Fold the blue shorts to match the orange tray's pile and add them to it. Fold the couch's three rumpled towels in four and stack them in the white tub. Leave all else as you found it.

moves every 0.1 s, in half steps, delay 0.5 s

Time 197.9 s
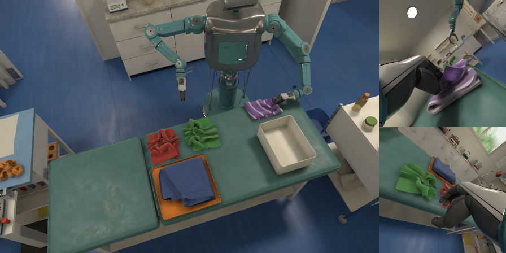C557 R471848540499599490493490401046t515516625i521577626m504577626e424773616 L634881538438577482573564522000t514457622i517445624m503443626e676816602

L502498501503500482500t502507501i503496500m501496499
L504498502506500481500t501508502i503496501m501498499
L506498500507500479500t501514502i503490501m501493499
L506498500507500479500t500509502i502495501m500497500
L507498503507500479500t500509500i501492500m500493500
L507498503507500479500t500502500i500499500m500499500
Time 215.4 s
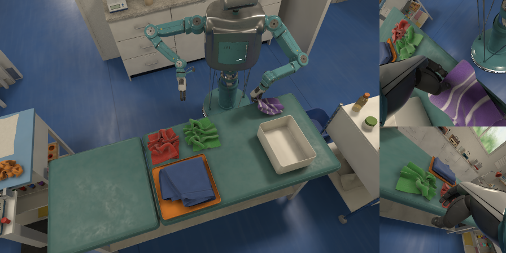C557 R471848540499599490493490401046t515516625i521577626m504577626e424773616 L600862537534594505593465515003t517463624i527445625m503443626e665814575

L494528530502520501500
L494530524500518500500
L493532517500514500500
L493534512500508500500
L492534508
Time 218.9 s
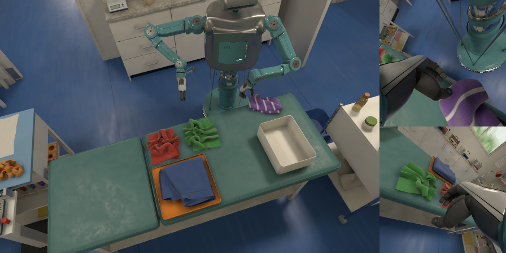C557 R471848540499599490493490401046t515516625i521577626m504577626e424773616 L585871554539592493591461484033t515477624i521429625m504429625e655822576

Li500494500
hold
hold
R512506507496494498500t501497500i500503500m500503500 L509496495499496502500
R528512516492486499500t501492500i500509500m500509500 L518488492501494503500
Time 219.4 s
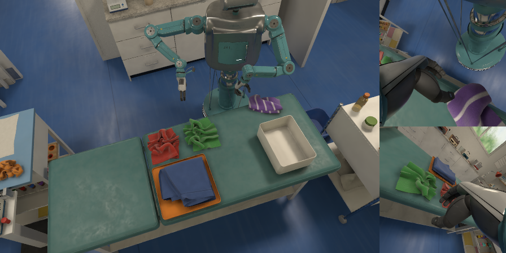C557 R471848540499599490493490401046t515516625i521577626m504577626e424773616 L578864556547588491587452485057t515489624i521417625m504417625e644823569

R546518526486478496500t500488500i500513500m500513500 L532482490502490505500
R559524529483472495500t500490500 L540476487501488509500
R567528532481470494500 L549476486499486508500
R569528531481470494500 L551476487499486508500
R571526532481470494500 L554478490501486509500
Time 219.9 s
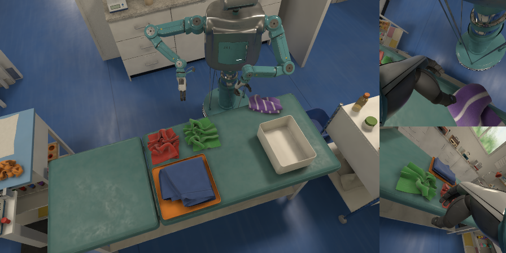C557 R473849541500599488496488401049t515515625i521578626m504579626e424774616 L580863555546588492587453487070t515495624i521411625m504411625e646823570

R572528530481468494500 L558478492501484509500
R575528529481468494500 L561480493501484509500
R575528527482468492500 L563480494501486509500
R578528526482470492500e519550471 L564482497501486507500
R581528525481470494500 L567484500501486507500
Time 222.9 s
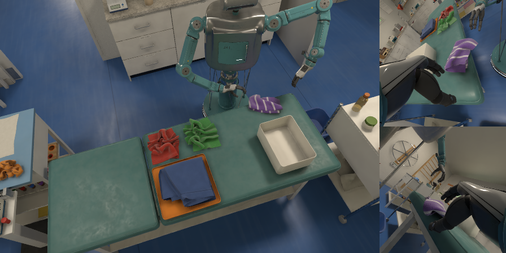C557 R575883568575562478560422482072t515503625i521590626m504590626e471824580 L668846558504600503573495568070t515495624i521411625m504411625e692746621

R498466490506502516500i500497499m500498499e482488501
R500468480506504518500t500508499i500492499m500497499e498462454
R501466466509506521500t500502500i500498500m500499500
R500470448509506525500i500502500
R501474431511508526500t500497500m500501500
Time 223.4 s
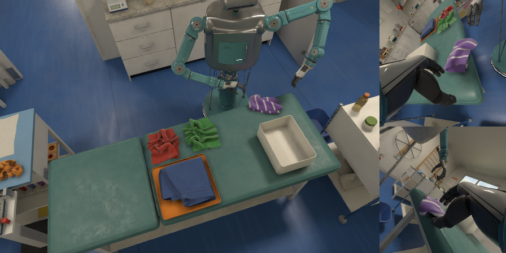C557 R573874566562575479571434476047t515516625i521578626m504578626e461821585 L668845559504600503573495568070t515495624i521411625m504411625e692746621

R503474415511508526500
R506476403511508526500e558390414
R507482401510506524500
R509488406509506521500
R508490423506506518500
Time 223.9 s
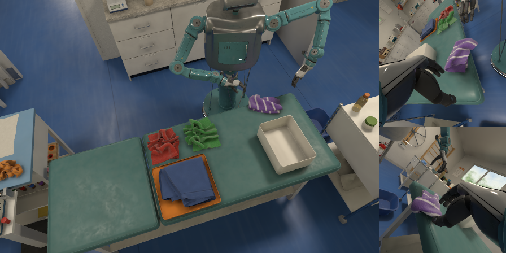C557 R572865557547586482581450469041t515519625i521575625m504576625e464804566 L668846558504600503573495568070t515495624i521411625m504411625e692746621

R506492440505504513500
R503496462503502508500
hold
hold
hold
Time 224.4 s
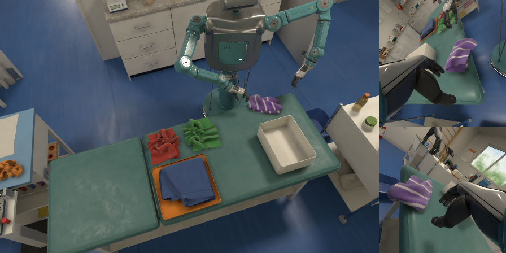C557 R573861533527595488587470461044t515517624i521576625m504576625e479781550 L668846558504600503573495568070t515495624i521411625m504411625e692746621

hold
hold
hold
B499500504
B497502514
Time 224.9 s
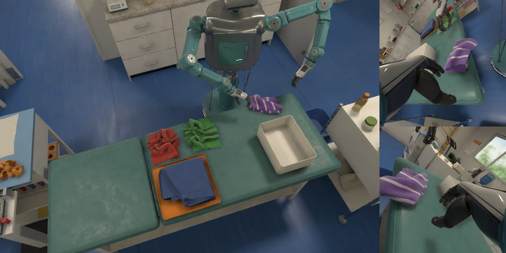C557 R573860527522597489588475459044t515517624i521576625m504576625e483777548 L668845558504600503573495568070t515495624i521411625m504411625e692746621

B495504528
B494505542
B492506553
B490507562
R500500500 B489508568
B489509572
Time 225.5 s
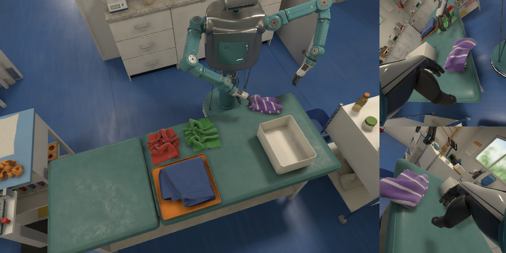C557 R579860529523597490589475463044t515517624i521576625m504576625e488777546 L671845564504600503570495571070t515495624i521411625m504411625e693746628

B489509573
B489508570
B490508565
B491507558
B492506548
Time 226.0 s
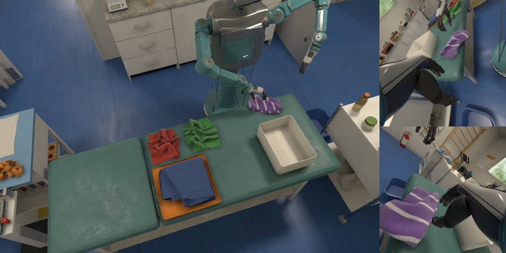C557 R608860541525597496596475485044t515517624i521576625m504576625e515777536 L689846598503600504551495586070t515495624i521411625m504411625e695746665

B494504536
B497503523
hold
hold
hold
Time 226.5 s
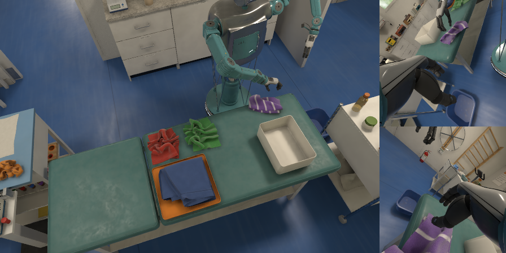C557 R631861559525597501597475507044t515517624i521576625m504576625e540777534 L698846632502600505531495595070t515495624i521411625m504411625e690746696

hold
hold
hold
hold
hold
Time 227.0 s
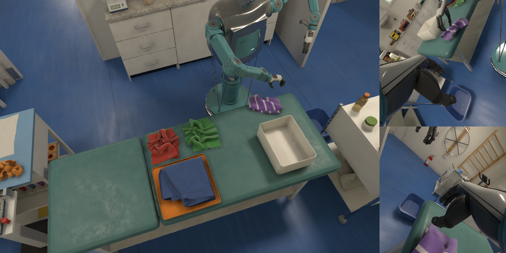C557 R636861564525597503596475512044t515517624i521576625m504576625e549777534 L699845641502600505525495597070t515495624i521411625m504411625e686746707

Re490514498
Re479528498
Re475536498
Re474538500
Re472542504
Re474544506
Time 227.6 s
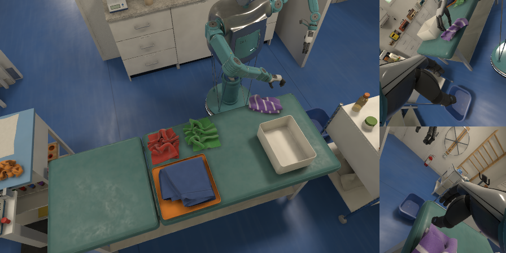C557 R636860564525597503596475512044t515517624i521576625m504576625e548778534 L699846641502600505525495597070t515495624i521411625m504411625e686746707

Re473546508
Re472550510
Re472554514
Re473558519
Re474560526
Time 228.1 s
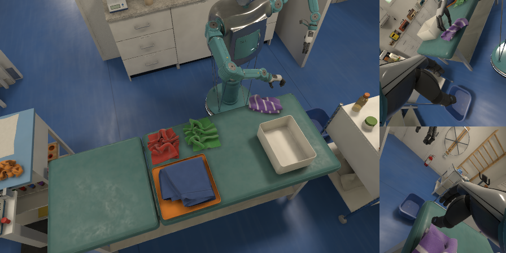C557 R636860564525597503596475512044t515517624i521576625m504576625e541788534 L699845641502600505525495597070t515495624i521411625m504411625e686746707

Re476562531
R500500500e478564536
R504506495499500502500e489556537
R516524478496500514500e524522521
R525542461496500524500e559488503
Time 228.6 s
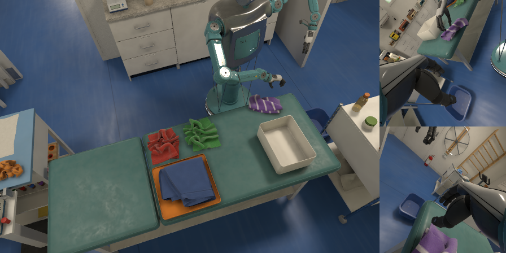C557 R636860564525597503596475512044t515517624i521576625m504576625e534802538 L699845641502600505525495597070t515495624i521411625m504411625e686746707

R532548450496500531500e576474499
R532550449495500533500
R533548451495500533500
R529544456495500528500
R518526473498500516500
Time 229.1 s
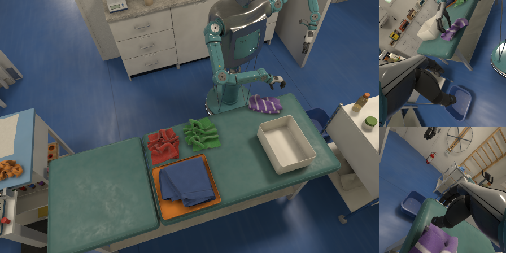C557 R638864561518598502598482512044t515517624i521576625m504576625e534812545 L699845641502600505525495597070t515495624i521411625m504411625e686746707

R505508489
hold
hold
R500504500t500501500
R500510500t500502500i500499500
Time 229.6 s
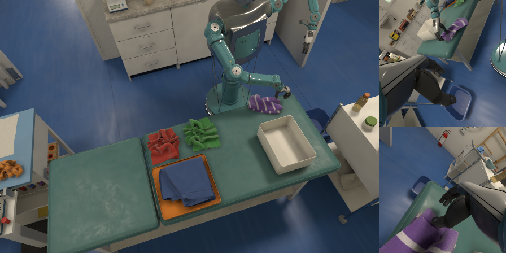C557 R645877549490600499599510513044t515517624i521576625m504576625e558806549 L699846641502600505525495597070t515495624i521411625m504411625e686746707

R498518499499500497500t500508499i500496500m500498500
R498520499500500496500t500502500i500499500m499500500
R499522497500500494500t500507499i500496500m500498500
R501522498t500497500i500501500
R500520500500500496500
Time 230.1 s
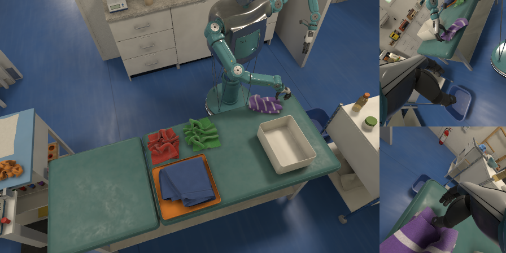C557 R645877548490600499599510513043t515518624i521576625m504576625e558806550 L699846641502600505525495597070t515495624i521411625m504411625e686746707

R500512500
hold
Rt500499501
Rt500498501
hold
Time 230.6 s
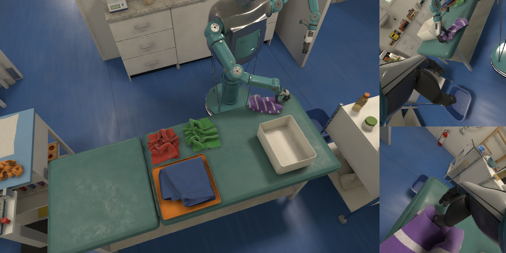C557 R645883548495600499599506513038t515521624i521574625m504574625e557809552 L699846641502600505525495597070t515495624i521411625m504411625e686746707

R499504502
R499508502
R499510502
Rt500498500
Rt500498500
hold
Rt501500500
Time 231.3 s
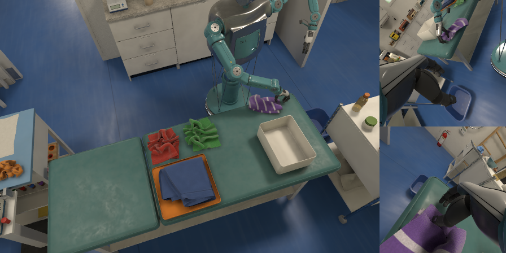C557 R645884548495600499599505513039t515520624i521575625m504574625e557810552 L699846641502600505525495597070t515495624i521411625m504411625e686746707

Rt501506500i500497500m500499500
Rt500501500i500499500
Rt501504500i500498500
Rt501513498i500493499m500496500
Rt501502500i500499500m499500500
R499502502t501509498i500495499m500497499
R499502502502500501500t500498501i500500501m500499501
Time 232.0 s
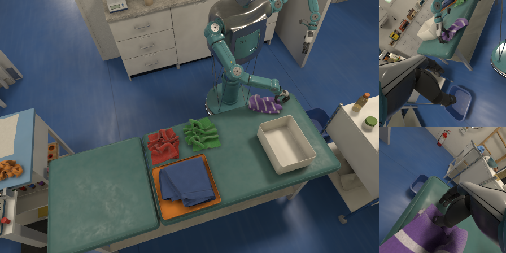C557 R645884548495600499599505513037t515521624i521573625m504573625e557810552 L699845641502600505525495597070t515495624i521411625m504411625e686746707

R497504501i500497501m500496501
R496502500m500496501
R494504500499500502500i500496500m500495500
R492504499t501506499i500495499m500498499
R492504499500500504500t502514497i500491497m500496498
R492504499t501503500i500497500m500496500
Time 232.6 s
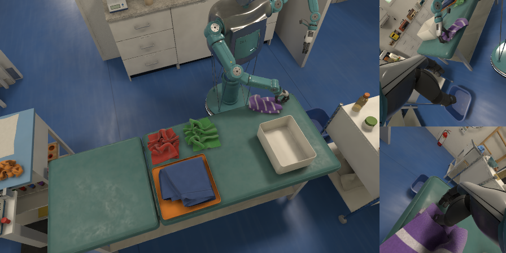C557 R644884548494600499599506513030t515525624i521569625m504571625e557810552 L699846641502600505525495597070t515495624i521411625m504411625e686746707

R494502500499500502500t500501501i500498501
R493502501499500502500t500499502m500497501
R492504499t500500501i500496500m500495500
R492506499501500503500t500501501m500495500
R492506499t500502501i500495500m500494500
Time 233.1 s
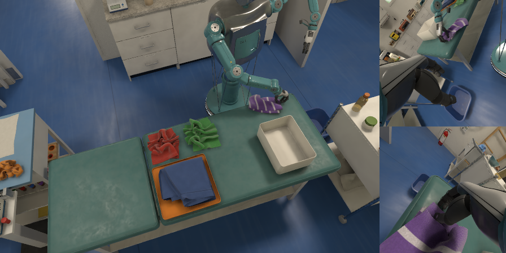C557 R643884548492600499599508513015t515533623i521560624m504565624e557810552 L699845641502600505525495597070t515495624i521411625m504411625e686746707

R492504499498500504500i500495500m500494500
R490506498498500504500t500503501i500495500m500493499
R489506500t500504501i500494500m500492499
R489506500501500503500t500504500i500493499m500492499
Rt500506500i500496499m500494500
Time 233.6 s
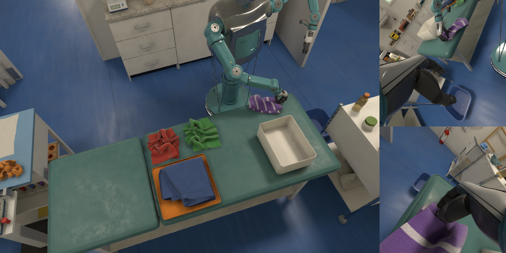C557 R642884548491600499599510513006t515537624i521558625m504559626e556810551 L699845641502600505525495597070t515495624i521411625m504411625e686746707

Rt500505500m500495500
R498506499499500502500t500505499i499496499m500498499
Rt502516494i498485494m501492496
Rt503527487i497477490m501489493
Rt504533483i497474487m502487493
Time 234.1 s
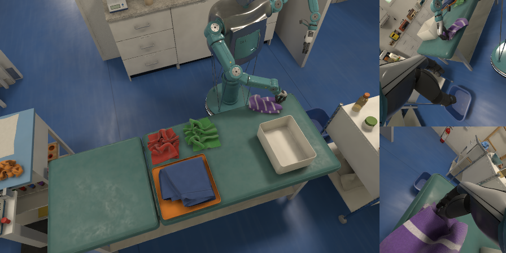C557 R640884548489599499599511513000t515543625i522553626m504551626e555810551 L699845641502600505525495597070t515495624i521411625m504411625e686746707

hold
hold
Rm503490494
Ri496478488
R500504500
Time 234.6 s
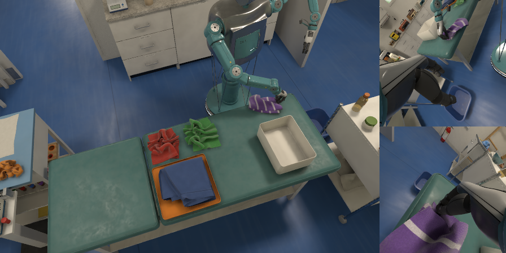C557 R640884548488599498598512513000t514547624i522551626m503547625e555809551 L699846641502600505525495597070t515495624i521411625m504411625e686746707

R503502499
R506502500
R510504502
R514504504
R514502504
R516502502
R514502502
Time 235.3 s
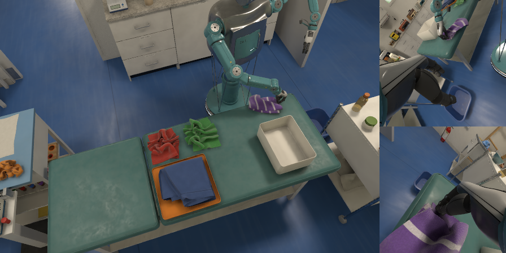C557 R641884548488599498598512513000t513548624i522547625m503546625e556809551 L699845641502600505525495597070t515495624i521411625m504411625e686746707

R514502504
R512504503
R510504502
R508502501i496480489
hold
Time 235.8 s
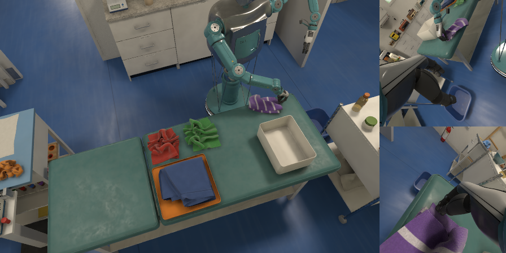C557 R644885549488599498598512513000t513548624i522547625m503546625e561809554 L699845641502600505525495597070t515495624i521411625m504411625e686746707

hold
hold
hold
R499496502
R499490502501500498500t506528485
